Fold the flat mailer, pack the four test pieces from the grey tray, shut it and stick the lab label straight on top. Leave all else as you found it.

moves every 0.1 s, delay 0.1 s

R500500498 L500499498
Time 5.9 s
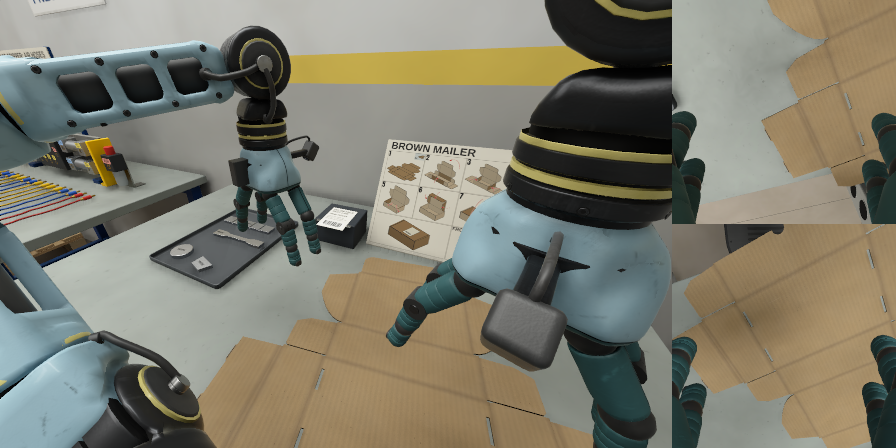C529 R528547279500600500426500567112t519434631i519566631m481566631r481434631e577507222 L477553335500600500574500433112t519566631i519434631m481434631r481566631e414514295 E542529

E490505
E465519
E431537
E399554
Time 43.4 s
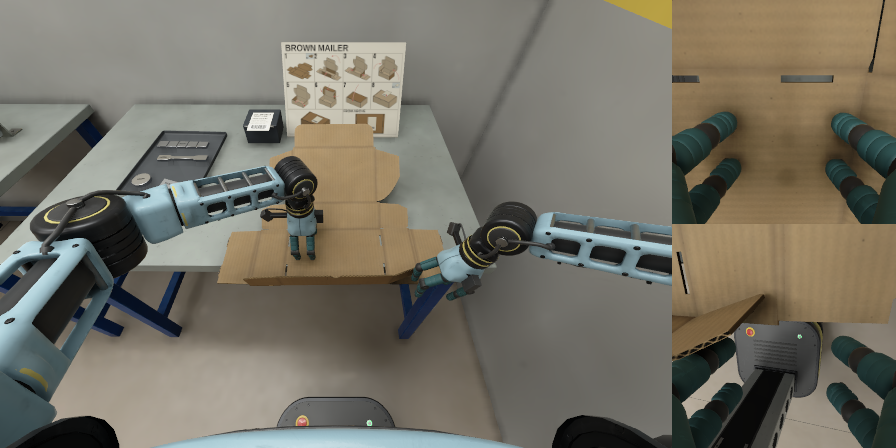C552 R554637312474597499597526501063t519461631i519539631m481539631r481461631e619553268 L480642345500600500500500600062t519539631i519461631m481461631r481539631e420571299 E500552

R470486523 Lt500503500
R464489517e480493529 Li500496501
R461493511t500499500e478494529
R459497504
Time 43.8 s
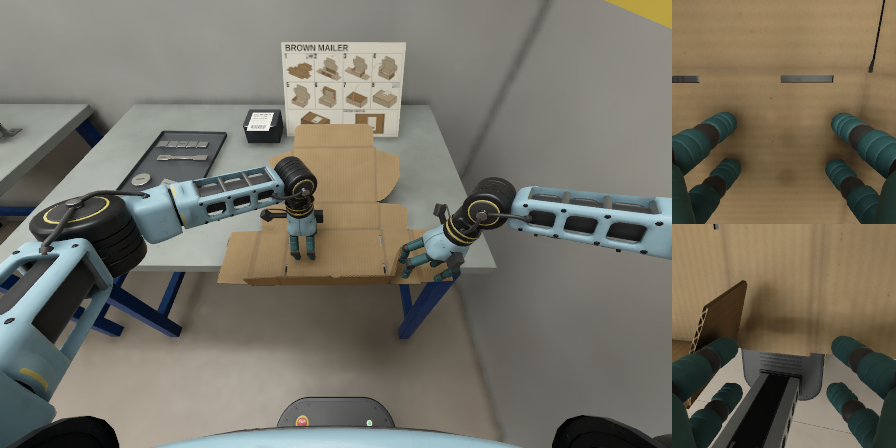C552 R546632321475597499597525501061t519462631i519539631m481539631r481461631e614551277 L480642344500600500500500600062t519539631i519461631m481461631r481539631e420571299 E500552

R460502497
R464505491r500493500
R475506489r500493500
R501501497r500493500
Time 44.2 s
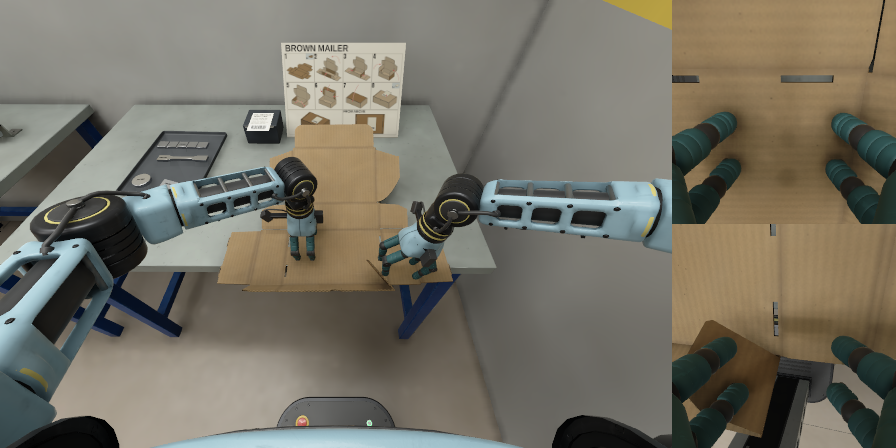C552 R534632322475597499597525501062t519461631i519539631m481539631r481465631e607550285 L480642344500600500500500600062t519539631i519461631m481461631r481539631e420571299 E500552

R526495507r500494500
R547491510
R555491510500500501500 Lr500502501
R553492515503499506500r500500499 Lt500503501m500499501
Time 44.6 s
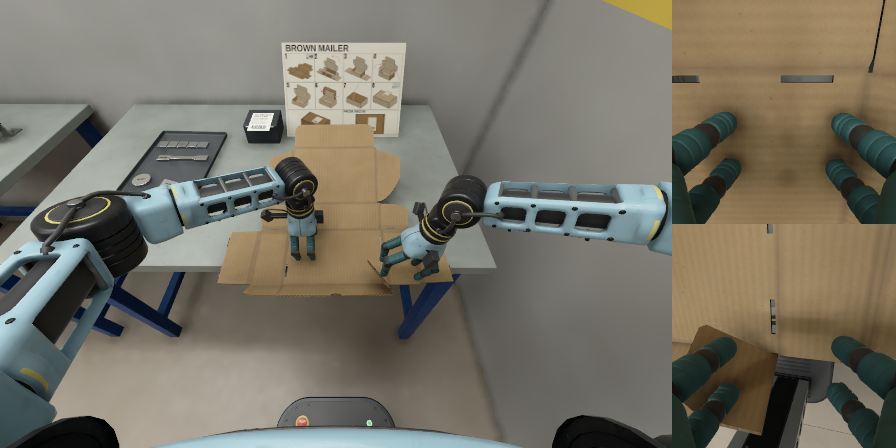C552 R538631322474597499597526501062t519461631i519539631m481539631r481459631e610550281 L480642344500600500500500600062t519539631i519461631m481461631r481539631e421571299 E500552

R545493525506498512500r500502500
R531494540509497519500r500503500
R519496551512497525500
R510497560515497528500
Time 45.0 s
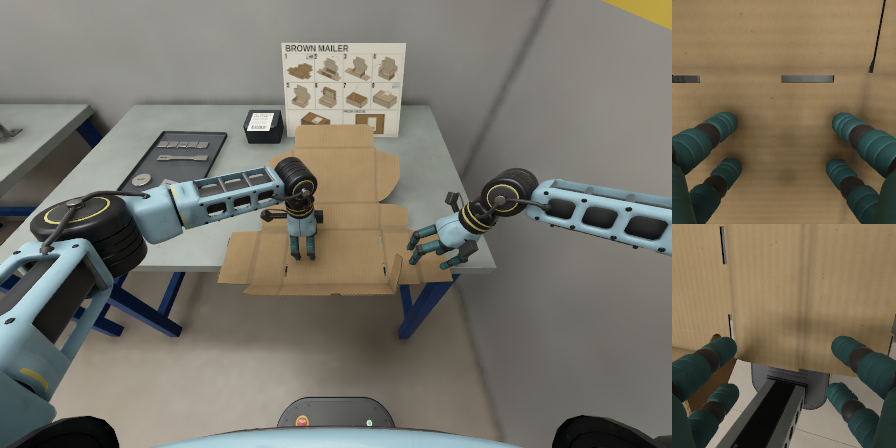C552 R552629327467594502594533503062t519461631i519539631m481539631r481459631e617552271 L480642345500600500500500600062t519539631i519461631m481461631r481539631e420571299 E500552

R507497563516497530500
R505497564517497531500 Lt500502500r500502500
R504499563517497532500
R502505560517497533500 Li500495501
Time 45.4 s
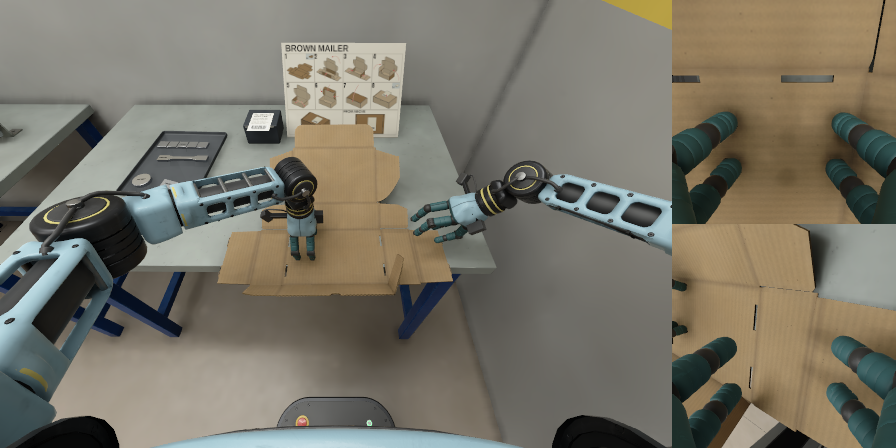C552 R555627348437576513577562515062t519461631i519539631m481539631r481461631e616559274 L480642344500600500500500600062t519539631i519461631m481461631r481539631e420571299 E500552

R497511555518498534500
R485517543517498531500 Lr500502500
R472519531514499527500
R463516518510500519500 Lm500499500
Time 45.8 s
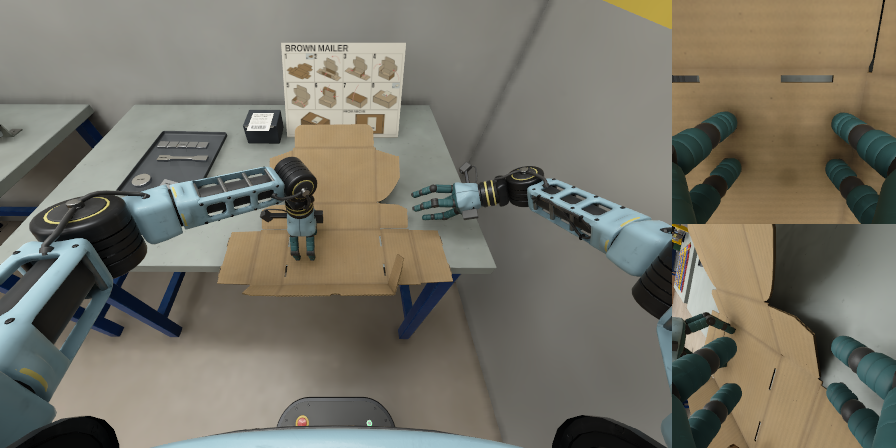C552 R555628365414547520551581531062t519461631i519539631m481539631r481461631e603573284 L480642344500600500500500600062t519539631i519461631m481461631r481539631e420571299 E500552

R462509507
R469498493502502502500e513499492
R478489482500503497500
R481481477499504493500 Lr500503500
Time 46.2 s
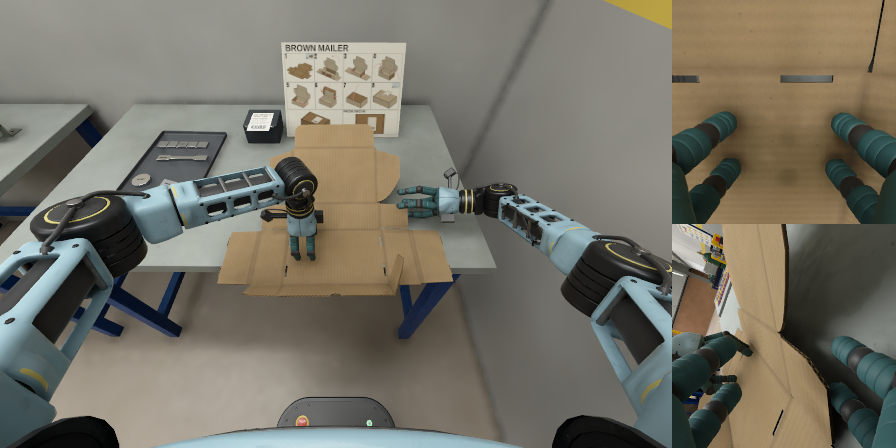C552 R545632369408530523537585538062t519461631i519539631m481539631r481461631e593581287 L480642344500600500500500600062t519539631i519461631m481461631r481539631e420571299 E500552

R479477476499504492500
R473476480499504490500 Lm500499500
R468478483499505489500 Li500495500
R464483488500506487500
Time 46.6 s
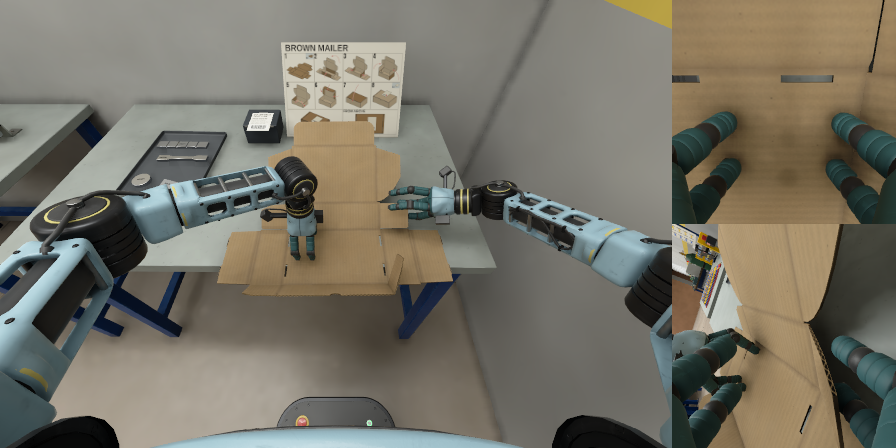C552 R538625363412538528546581535062t519461631i519539631m481541631r481461631e606574280 L480642344500600500500500600062t519539631i519461631m481461631r481539631e420571299 E500552

R461488491501507487500m500497501
R459494495501507486500
R458500499501507486500m500497501
R460507503501507486500m500497500
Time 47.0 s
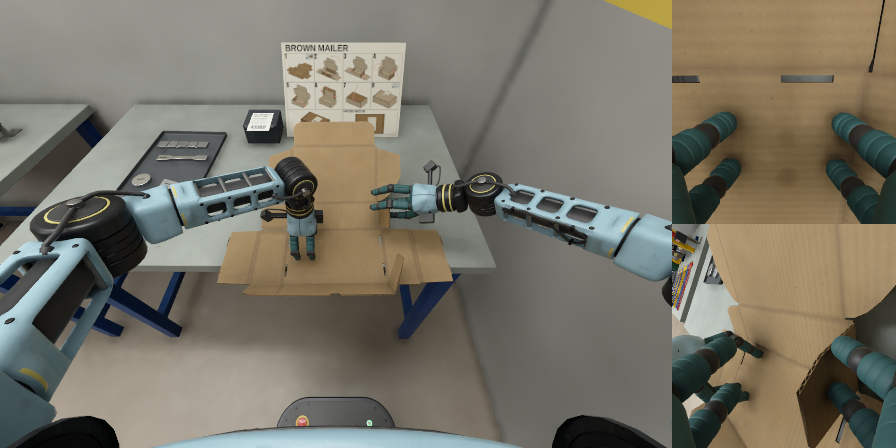C552 R527621360421551534560573532062t519461631i519539631m481540631r481461631e608565281 L480642344500600500500500600062t519539631i519461631m481461631r481539631e420571299 E500552

R463512507501508486500
R470514509501507487500 Lr500503500
R480512509501506490500
R500502502500500499500e497498502
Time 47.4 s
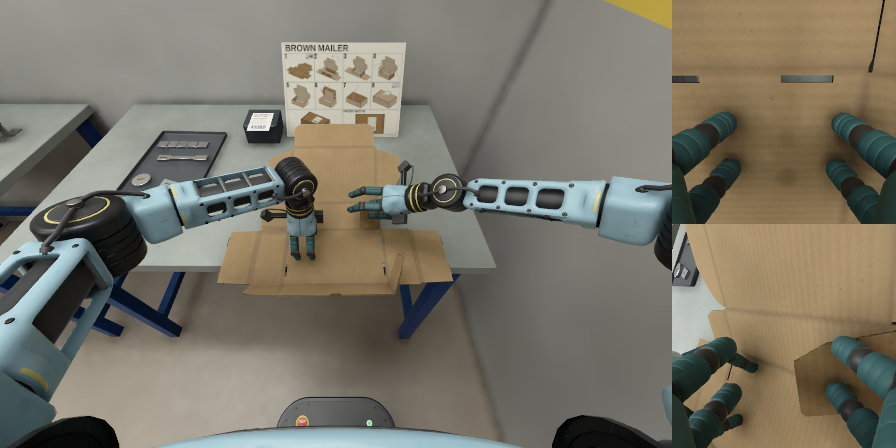C552 R515624361432561540572563527062t519461631i519539631m481538631r481461631e599553291 L480642344500600500500500600062t519539631i519461631m481461631r481539631e420571299 E500552

R521491496499495509500e530533475
R541486493499491516500e546557457 Li500496501
R554487495499490519500 Lr500498500
R561491497500490518500m500501500 Lm500500501
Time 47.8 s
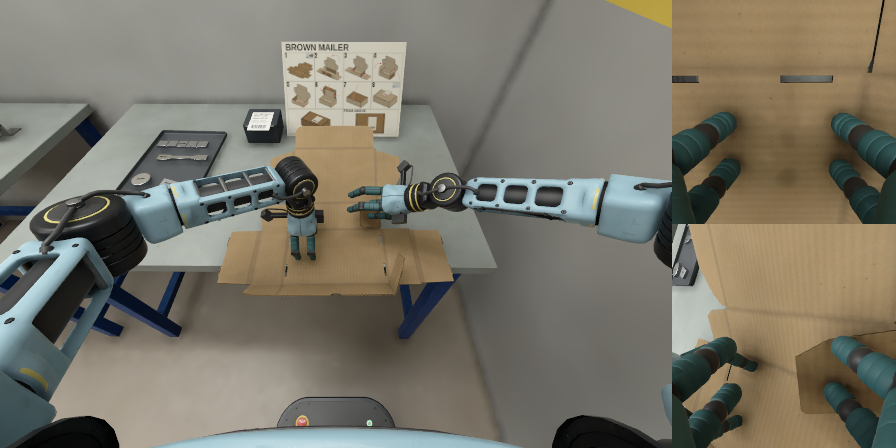C552 R517624361430560539571565527062t519461631i519539631m481537631r481461631e603557289 L480642344500600500500500600062t519539631i519461631m481460631r481541631e421571299 E500552

R558493498500492516500m500502500
R542495499500494512500 Lr500497500
hold
R509499500
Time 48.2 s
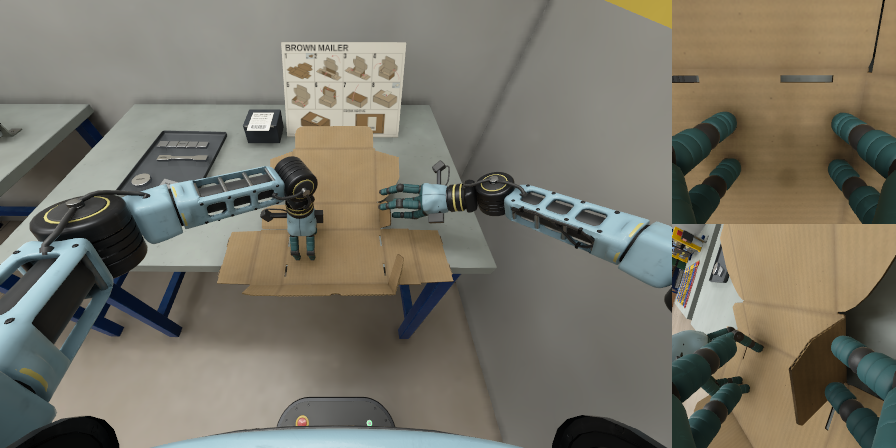C552 R535621359416546530554577533062t519461631i519539631m481538631r481461631e610569278 L480642344500600500500500600062t519539631i519461631m481461631r481540631e420571299 E500552

R502500500
Lr500498501
hold
hold
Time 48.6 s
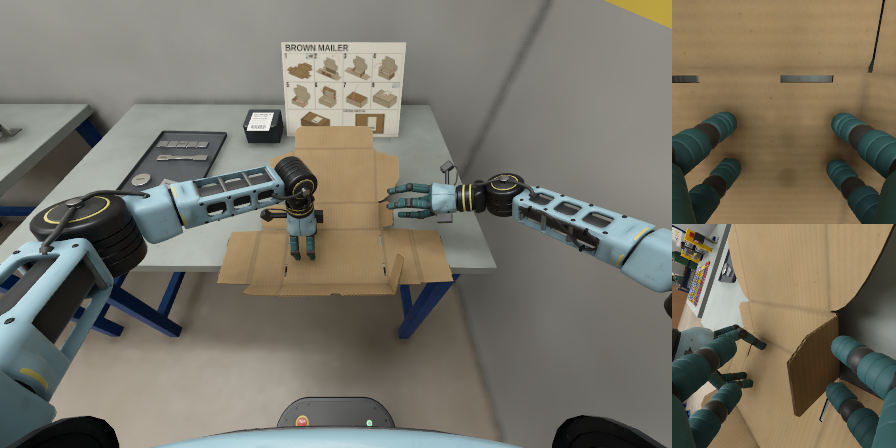C552 R538620359415543529551579534062t519461631i519539631m481539631r481461631e611570277 L480642344500600500500500600062t519539631i519461631m481461631r481539631e420571299 E500552

Lr500498500
R499501501
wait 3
R511502482491501495500 Lm500501500
R523504463482501490500
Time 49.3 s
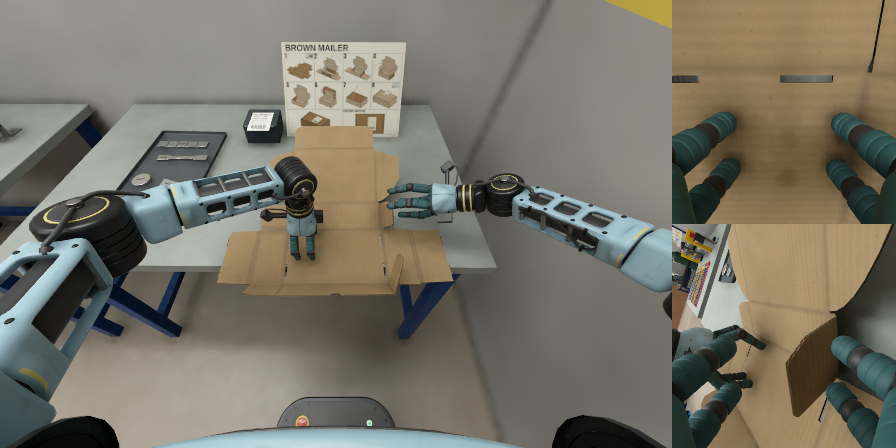C552 R538621359415543529551579533062t519461631i519539631m481539631r481461631e611570277 L480642344500600500500500600062t519539631i519461631m481461631r481539631e420571299 E500552

R535505448475502486500
R539506441471502484500
R539507439471502484500
R537510438473502486500 Li500497500
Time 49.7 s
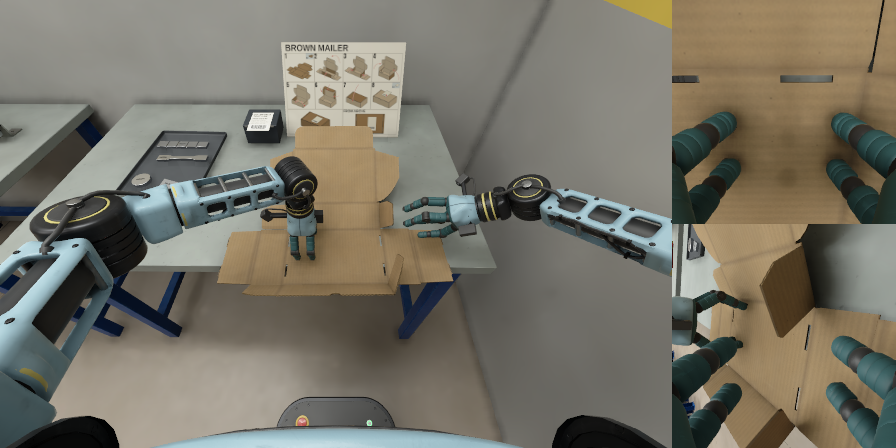C552 R548622344422561518563577512062t519461631i519539631m481539631r481461631e617562270 L480642344500600500500500600062t519539631i519461631m481461631r481539631e420571299 E500552

R534514436480503490500
R530518434487504494500
R526522433493504498500 Li500497501
R523525433497505501500
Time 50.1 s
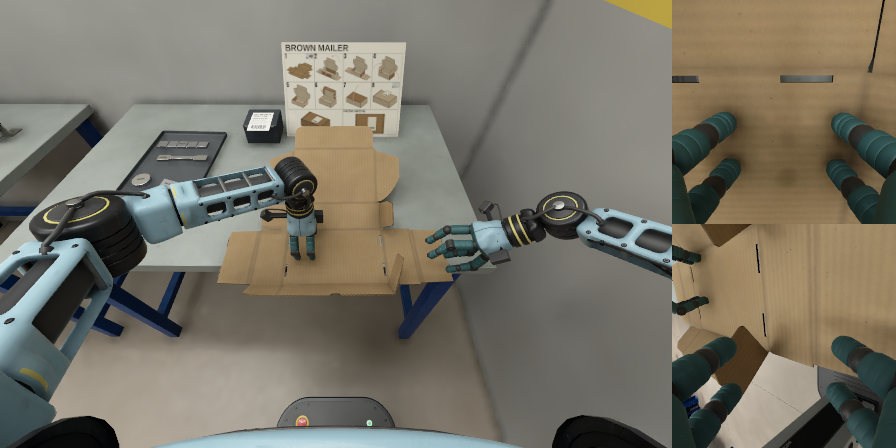C552 R558626326430571508570571496062t519461631i519539631m481539631r481461631e624558257 L480642344500600500500500600062t519539631i519461631m481461631r481539631e420571299 E500552

R521531437500507505500
R519539445501510510500 Lr500497500
R515550464503513518500
R512560485506516525500
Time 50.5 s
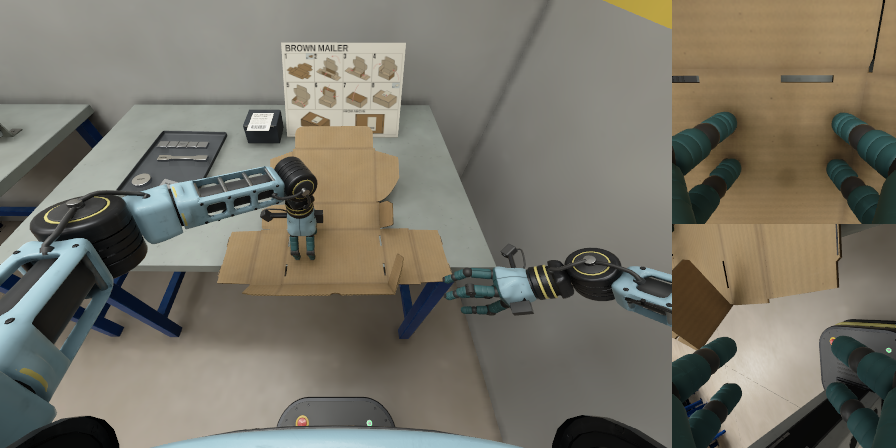C552 R566637305426566513565575489062t519461631i519539631m481539631r481461631e627555241 L480642345500600500500500600062t519539631i519461631m481461631r481539631e420571299 E500552

R510568502508519529500
R510571513510522528500
R504555525509520520500
R497533533507517511500e480540531 Lm500501501r500498501
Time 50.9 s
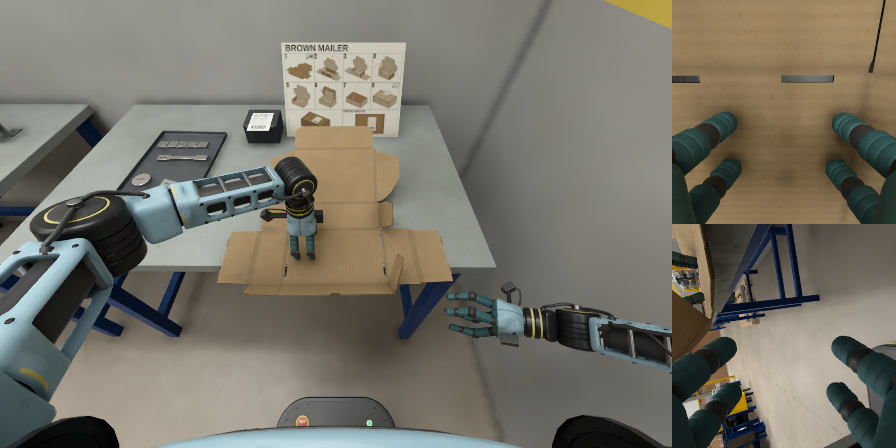C552 R569657304413539532535592485062t519461631i519539631m481539631r481461631e624565250 L480642344500600500500500600062t519539631i519461631m481461631r481539631e420571299 E500552

R492507536504512504500
R492490533502508501500
R494475524500503500500 Lt500502500
R497465514500497499500
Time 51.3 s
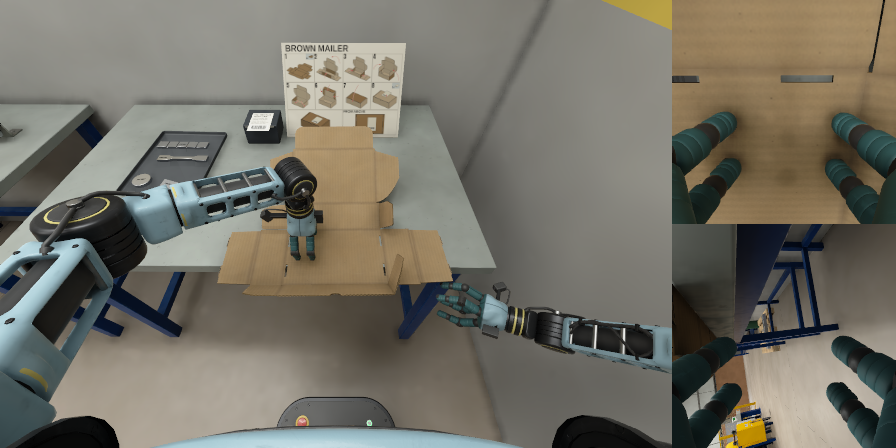C552 R567660315416531544527595485062t519461631i519539631m481539631r481461631e619574258 L480642345500600500500500600062t519539631i519461631m481461631r481538631e420571299 E500552

R498458507499492498500
R497456504499487498500 Lr500499500
R494455504499482497500
R491456506499476496500
